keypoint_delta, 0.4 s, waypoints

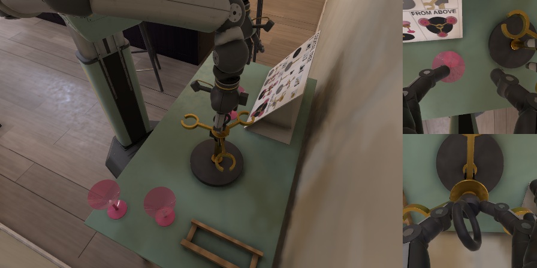R 66 527 430, 0 100 -1, 32 1 95, 24, tips 0 -23 144, 23 77 145, 0 19 146, -23 78 145. L 141 458 623, 19 95 -23, -56 -9 -83, 50, tips 0 35 145, 23 -99 132, 0 -33 146, -23 -102 129. Base. Camera 761, 1 80 60, 100 -1 0

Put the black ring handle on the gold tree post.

R500501499487500534514500468t500511497i500500500m500485495r500500500 L500500500503500504498499496t500500500i500496496m500500500r500501500 B500500500
